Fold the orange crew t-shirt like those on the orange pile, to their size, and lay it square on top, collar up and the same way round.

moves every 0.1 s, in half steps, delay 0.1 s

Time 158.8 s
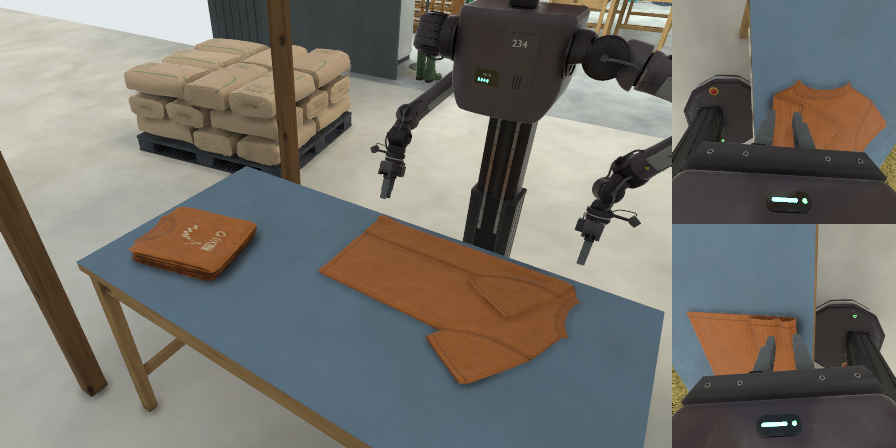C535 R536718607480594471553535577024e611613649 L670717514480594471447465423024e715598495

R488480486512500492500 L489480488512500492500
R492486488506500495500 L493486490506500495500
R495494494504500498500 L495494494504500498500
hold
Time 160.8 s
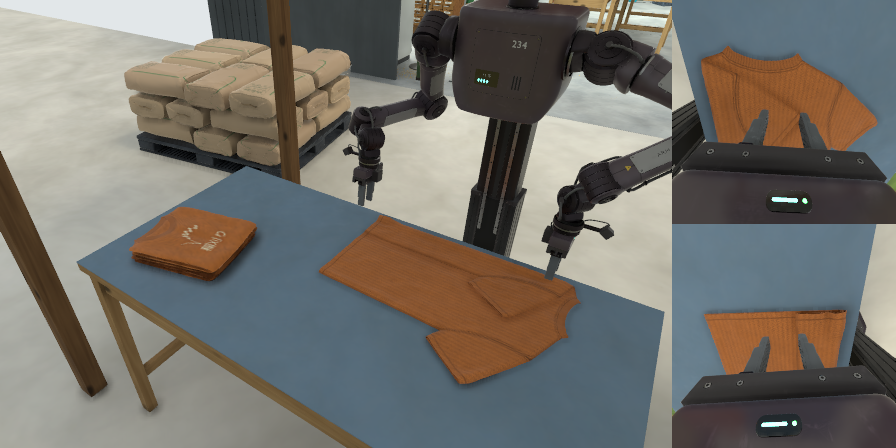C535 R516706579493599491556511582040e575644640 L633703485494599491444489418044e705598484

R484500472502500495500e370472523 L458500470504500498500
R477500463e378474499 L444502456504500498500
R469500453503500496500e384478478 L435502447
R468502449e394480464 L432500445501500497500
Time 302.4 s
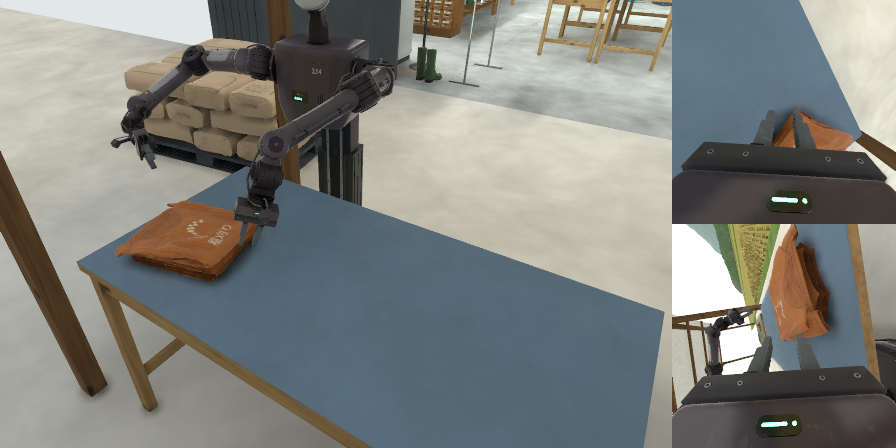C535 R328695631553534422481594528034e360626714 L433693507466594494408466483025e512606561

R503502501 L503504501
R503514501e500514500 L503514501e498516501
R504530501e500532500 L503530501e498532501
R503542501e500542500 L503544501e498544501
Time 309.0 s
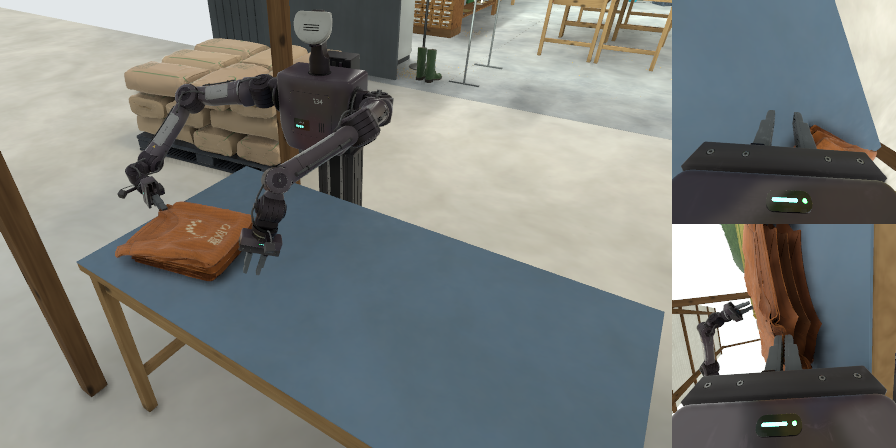C535 R341726601564530429480596522003e354656692 L433718507466594494408466483025e512632561

hold
hold
R502498499
hold
hold
hold
R503500501
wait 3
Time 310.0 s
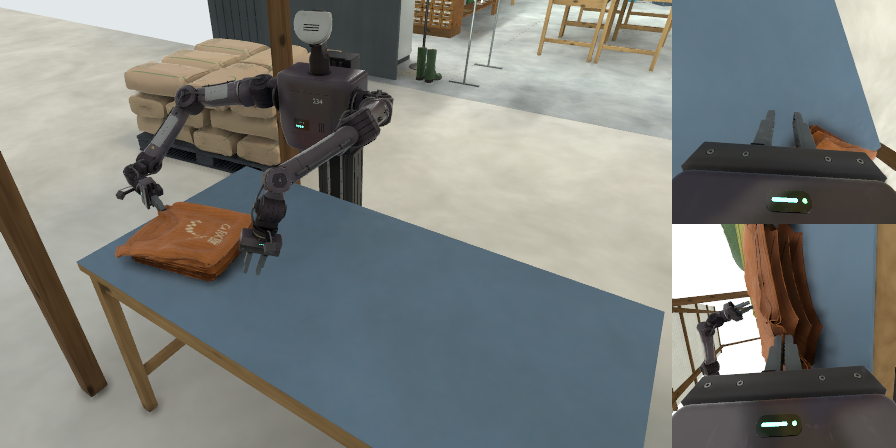C535 R340726600565530430480596522003e354657690 L433718507466594494408466483025e512632561

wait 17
R503496501498500501500
R503492501497500499500
R503486501497500497500
R504484499495500497500
R506488498494498495500
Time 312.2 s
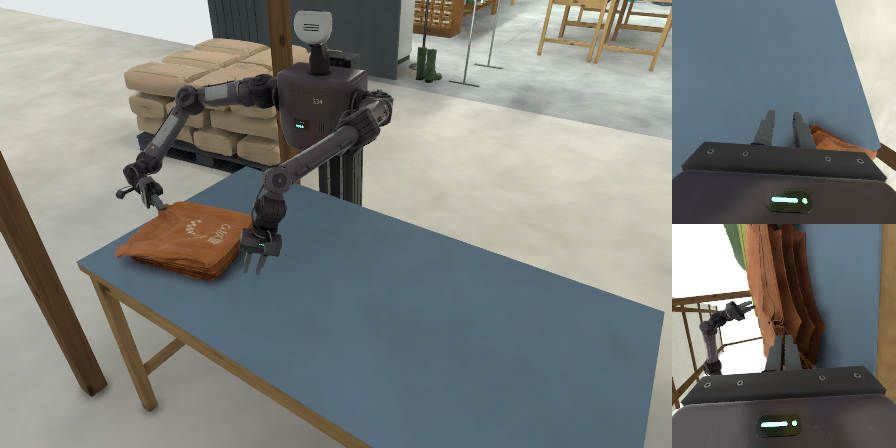C535 R340724600566528430481596520003e354657691 L433718507466594494408466483025e512632561

R504492499494498495500
R500496494497498497500
R499496490497496497500
R500498487497494497500
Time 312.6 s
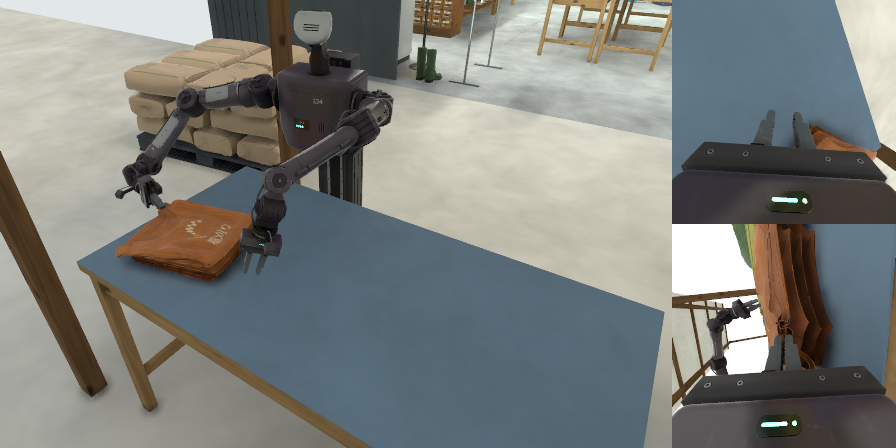C535 R340723599567524430484597517003e354660690 L433718507466594494408466483025e512632561

R498500488497496499500
R499498490
R500498494498498501500 L503500501
hold
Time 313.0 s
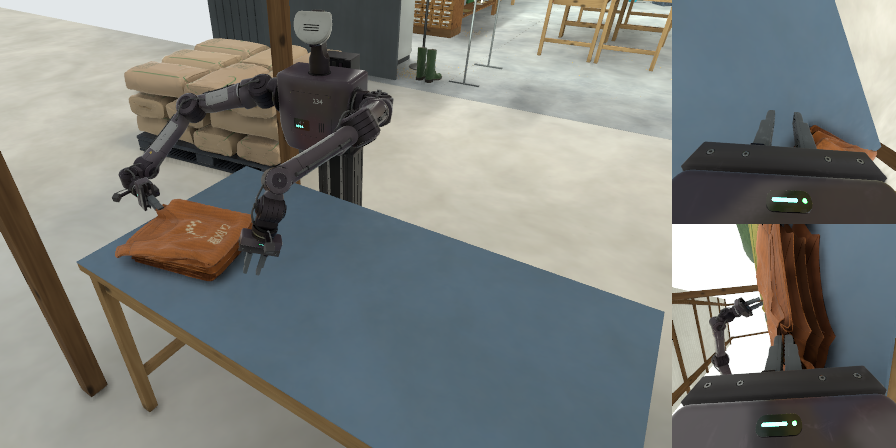C535 R340722596570521432485598515003e355664687 L433718507466594494408466483025e512632561

hold
hold
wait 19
R502500499500500500517
hold
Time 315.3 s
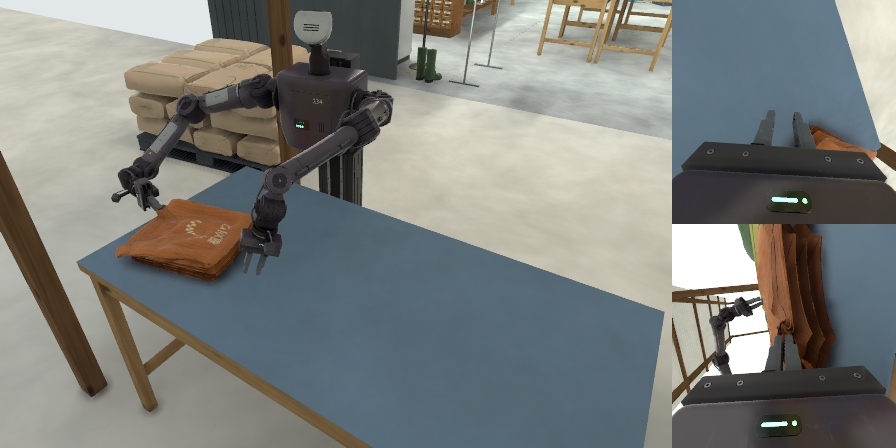C535 R339722596570521432485598514003e355664686 L433718507466594494408466483025e512632561

hold
R503498501
hold
hold
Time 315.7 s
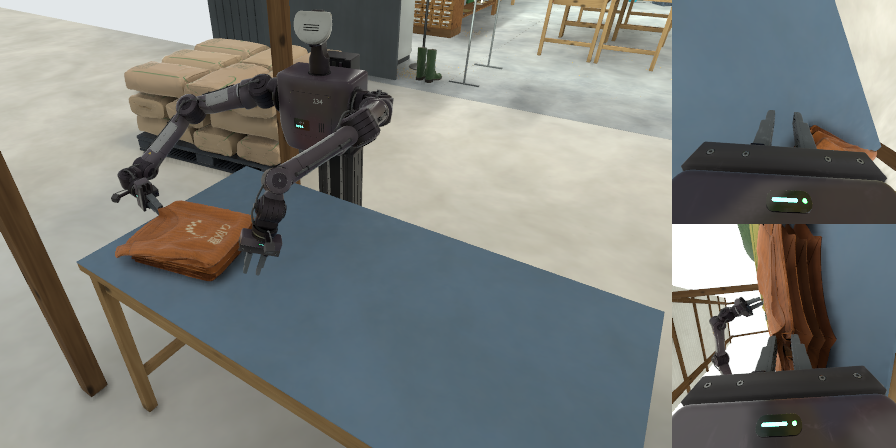C535 R339722596570521432485598514020e355664686 L433718507466594494408466483025e512632561

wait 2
R497500509
R489498518500502500500
R479498525500504500500
R470498530500504500500
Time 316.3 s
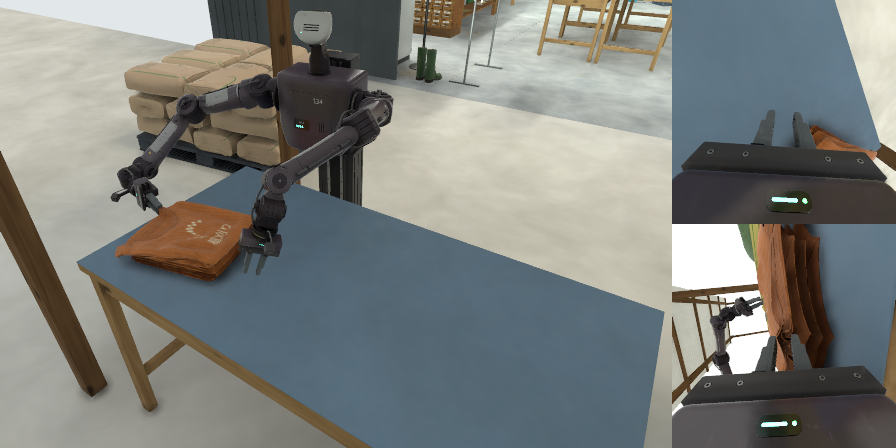C535 R338722598570521432485598515020e355665687 L433718507466594494408466483025e512632561

R467496529500504500500
R470496524500506500500
R476498512500508500500
R482496497500510500500
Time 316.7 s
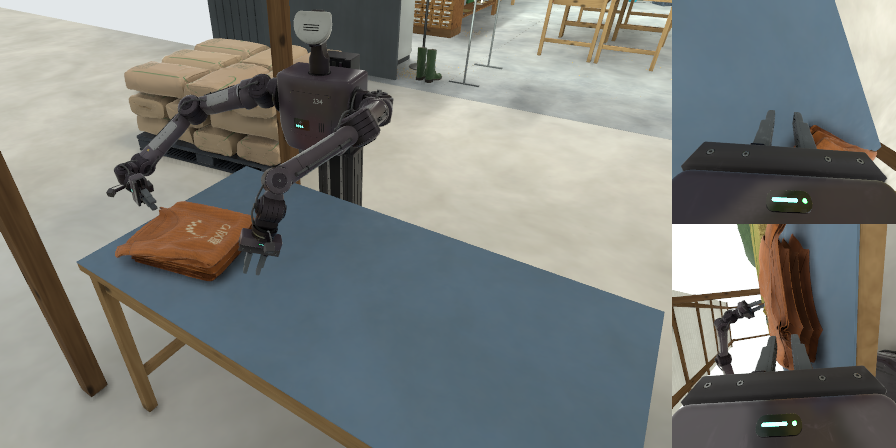C535 R331722603567521429486598515020e356666689 L433718507466594494408466483025e512632561

R485496486503512501500
R482496483503514501500
R478496477501514502500
R477498472501514502500
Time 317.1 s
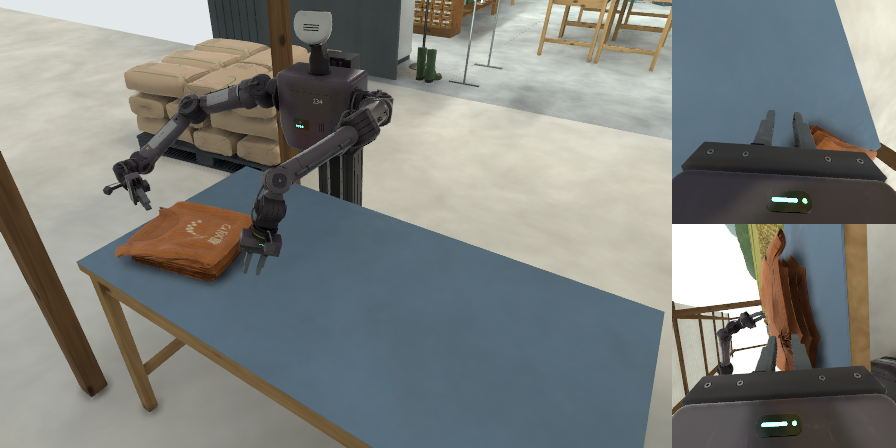C535 R326721601561522424487598517020e355666689 L433718507466594494408466483025e512632561

R474498464503514501500
R472496458503514503500
R472496450503514503500
R471496446503514501500
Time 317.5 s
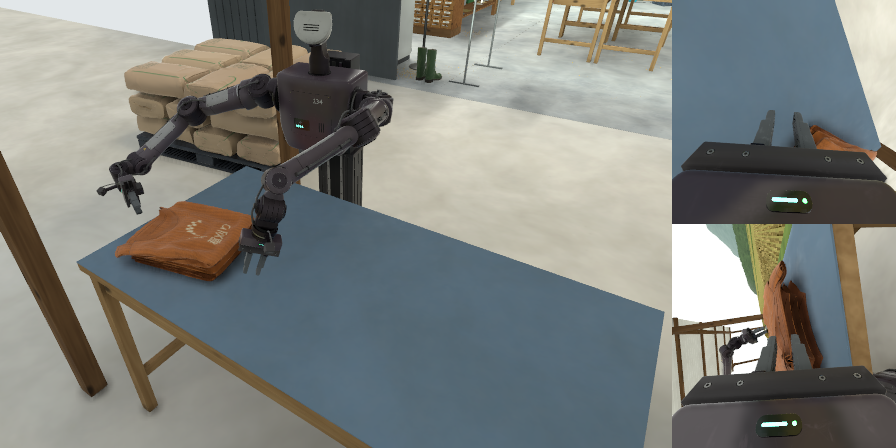C535 R320721593552524418487597520020e355666685 L433718507466594494408466483025e512632561

R475498445503514501500
R480498448501512502500
R485498459501508502500
R491498471501506502500
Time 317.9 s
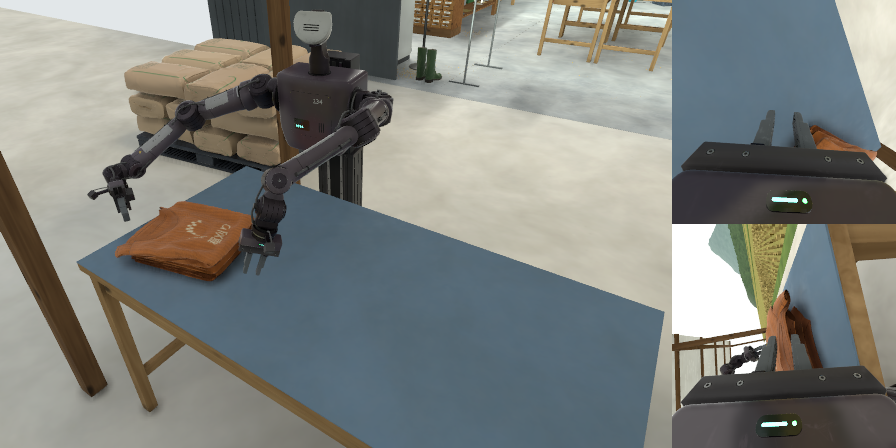C535 R314720581543526414489597523020e356668676 L433718507466594494408466483025e512632561

R498498486500504500500
R501498497
hold
hold
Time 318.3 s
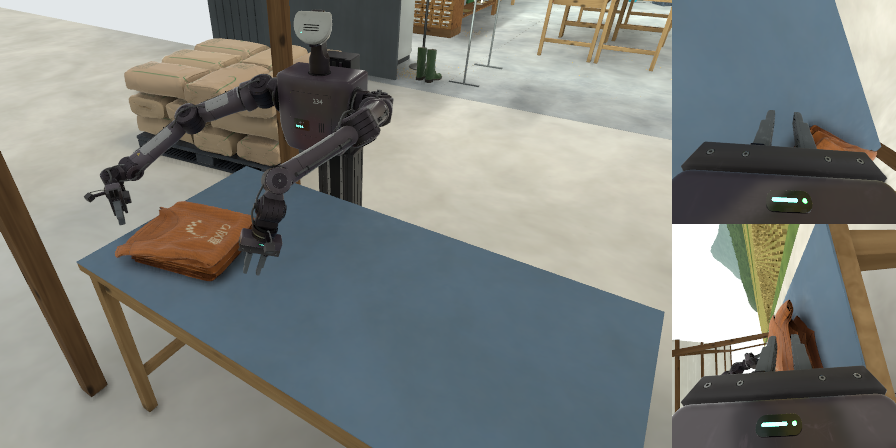C535 R312720577541526413489597523020e356669673 L433718507466594494408466483025e512632561

R503502497501500502514
R504504492
R506504486503500501500
R507506481504500501500
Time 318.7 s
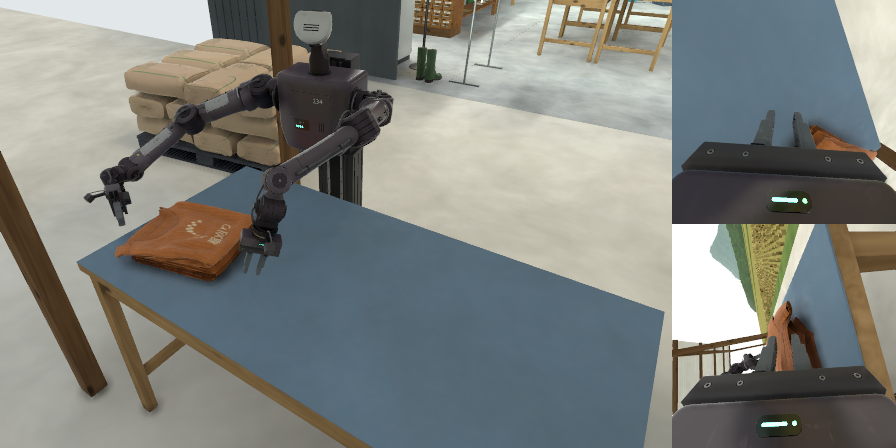C535 R312721576541527413488596524020e356669672 L433718507466594494408466483025e512632561

R507510477504500501500
R507512475505500503500
R508510472503500503500
R508510472503500503500
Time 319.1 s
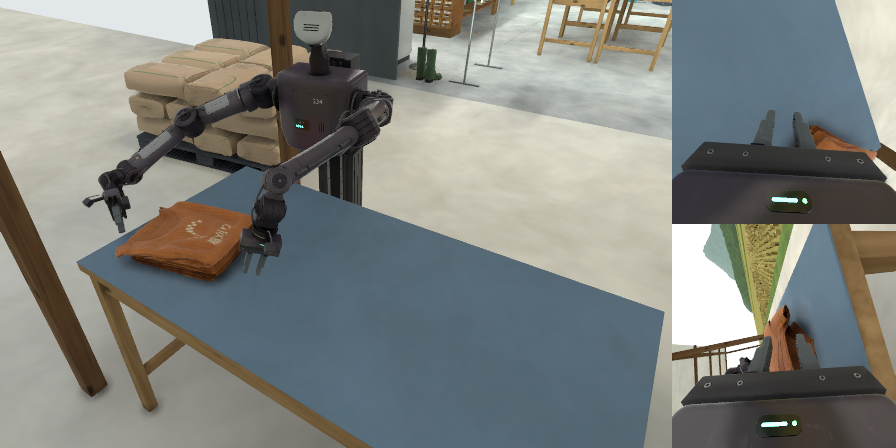C535 R313723570541530414487595527034e357670667 L433718507466594494408466483025e512632561

R508512472505500503500
R508512472505500503500
R508512472505500503500
R507510475505502503500
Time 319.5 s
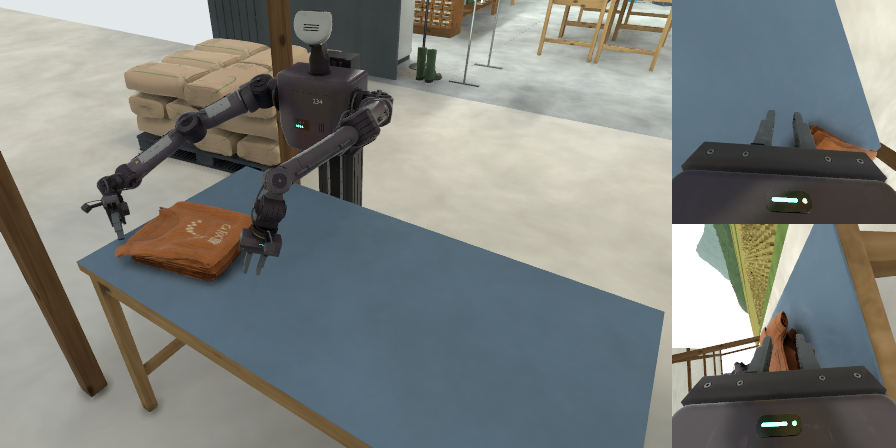C535 R314726564540534415486594530034e360672659 L433718507466594494408466483025e512632561

R506510477505502503500
R505508482503500503500e535512437
R510506484503500501500e536510441
R510502491e526506463
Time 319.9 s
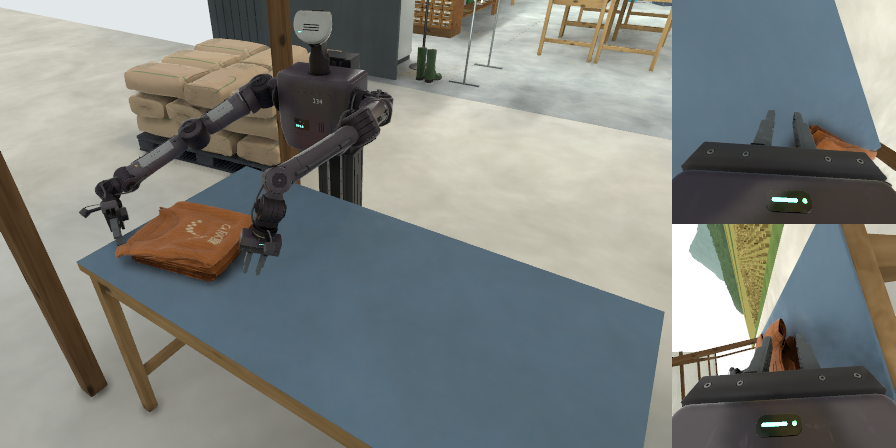C535 R315728558539537416484593533034e366674648 L433718507466594494408466483025e512631561

R506500498e514502483
Re505500496
hold
hold
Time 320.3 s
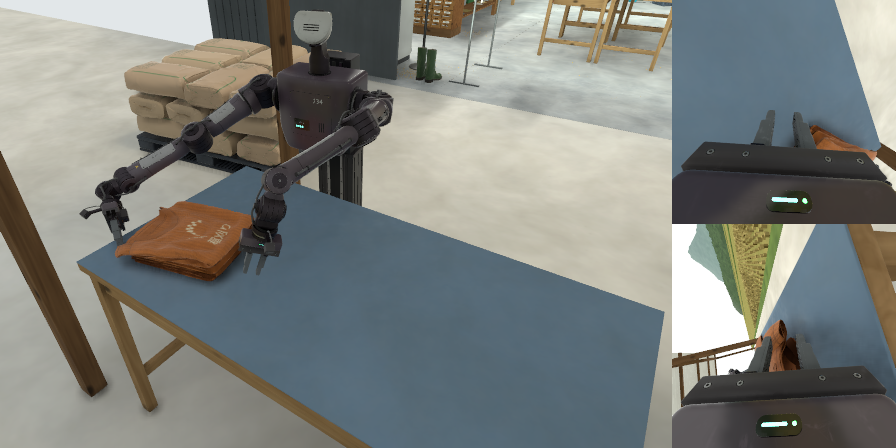C535 R316729557539537416484593534034e369675643 L433718507466594494408466483025e512631561

hold
hold
R503498501500500500490e492496515
R502498499500502500500e478490530
R502498499500504500500e468482546
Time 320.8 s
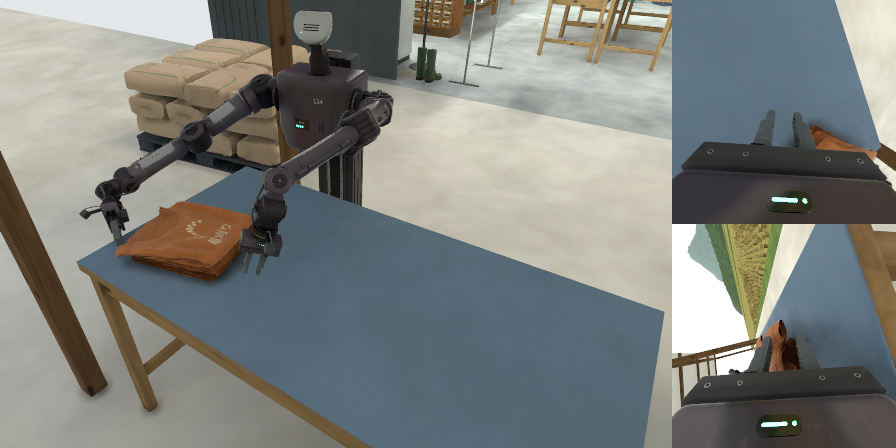C535 R315729557539538416484593534034e368675644 L433718507466594494408466483025e512632561

R506496498500506500500
R508496498500508500500
R510496497500508500500
R509498495501506502500
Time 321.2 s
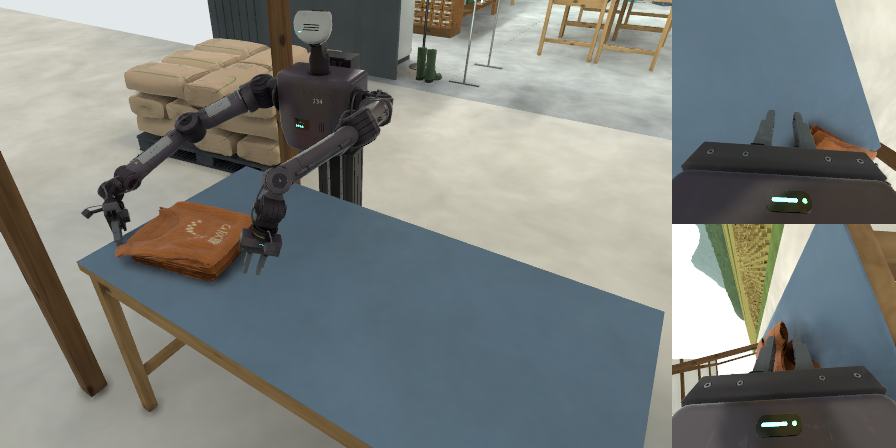C535 R316729556535537414486593535024e361670655 L433718507466594494408466483025e512631561

R506498494501506502500
R506500494500506500500
R508500493
R508498491500504500500
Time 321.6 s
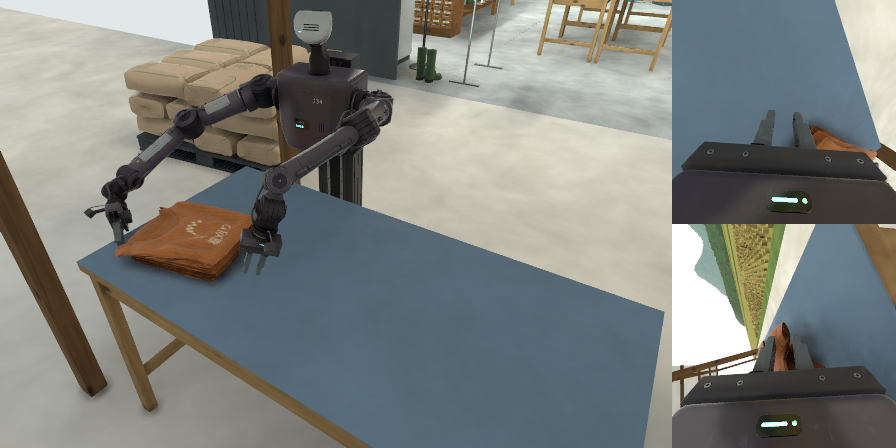C535 R317729555531538413488593536024e359668660 L433718507466594494408466483025e512632561

R507498489498504501500
R504498492498504501500
R506500492500504500500
R504498492
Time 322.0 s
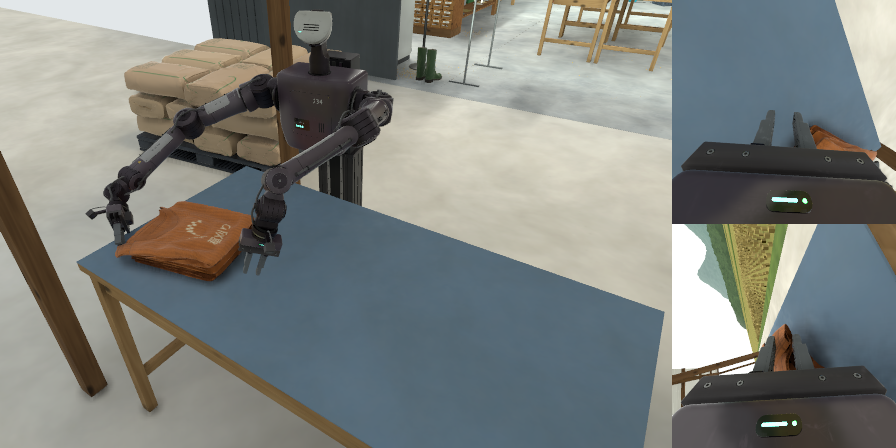C535 R318729552528537412489593535024e359669661 L433718507466594494408466483025e512632561

hold
R504498499
hold
hold
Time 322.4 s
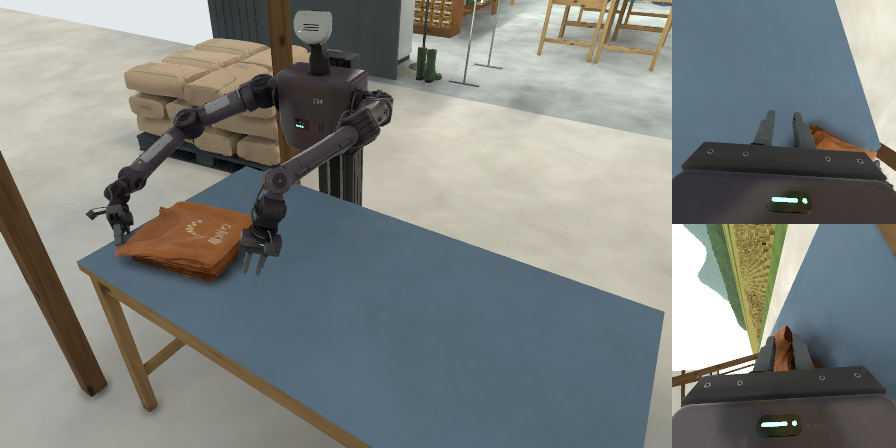C535 R318728551527537411489593536024e359668660 L433718507466594494408466483025e512631561

hold
R501500502500500500476
hold
hold
R504498501
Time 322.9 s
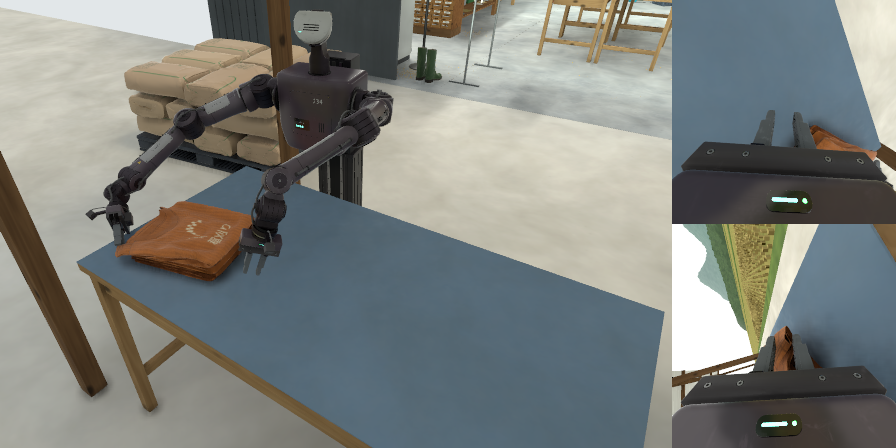C535 R318729551527537411489593536024e359669660 L433718507466594494408466483025e512631561

hold
hold
hold
hold
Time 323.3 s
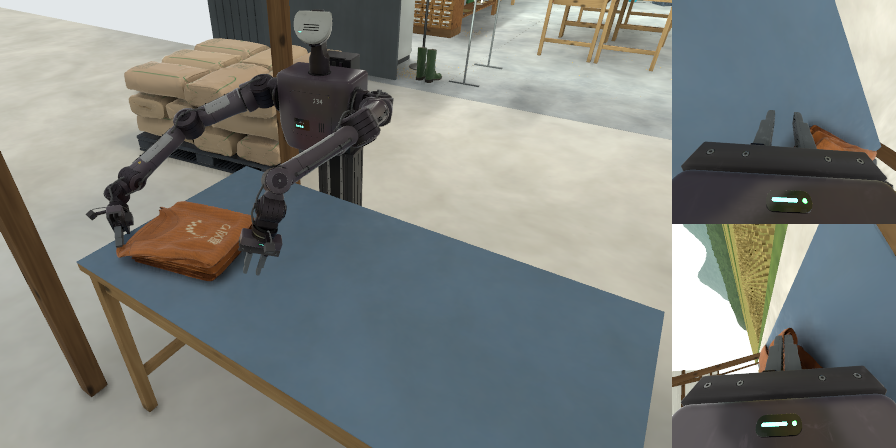C535 R318729551528537411489593536002e359668660 L433718507466594494408466483025e512631561

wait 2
R503496503498502501500
R504494505496502499500
R502492506495500497500
R504490505493498498500
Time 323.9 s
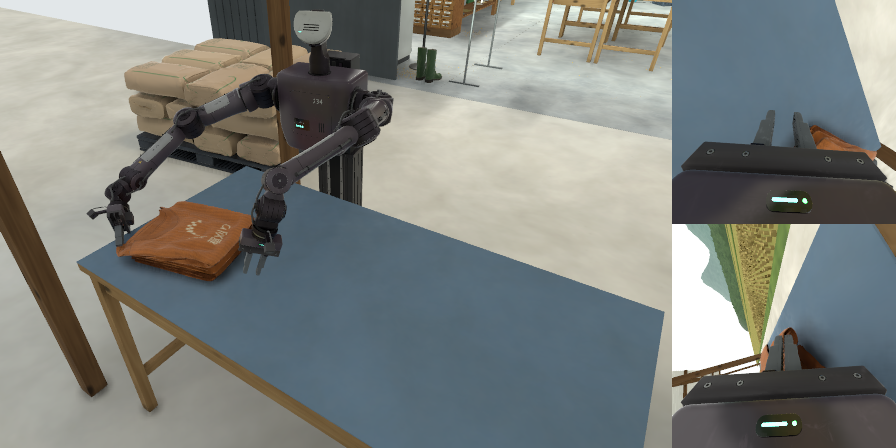C535 R318728552527536411490593534002e358668662 L433718507466594494408466483025e512631561

R506488506491500497500
R507488508489500497500
R503486510489500497500
R502488508491500497500
